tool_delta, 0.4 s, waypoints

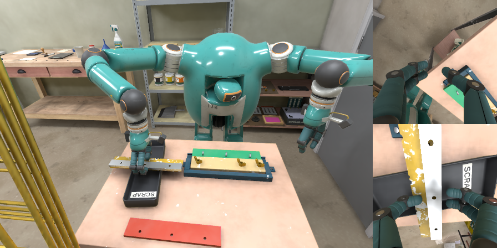R -158 479 503, 0 100 -5, -12 -5 -99, 42, tips 0 -31 129, 12 28 131, -12 28 131. L 366 418 509, 0 100 0, -79 1 -61, 27, tips 0 23 145, 12 -22 147, -12 -22 147. Base. Camera 525, -2 53 85, 100 4 0

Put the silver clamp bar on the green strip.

R500500506500500500489t500509498i500495499m500496499 L500500500500500500501t500500500i500500500m500500500
